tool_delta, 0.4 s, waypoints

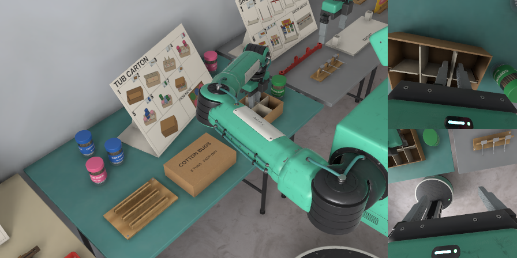R 407 719 1200, 0 100 0, 71 0 71, 110. L 158 980 1171, 1 100 1, 69 -1 72, 20. Base. Camera 1028, -4 68 73, 100 7 0

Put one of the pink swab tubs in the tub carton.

R500500500500500500500 L501501402
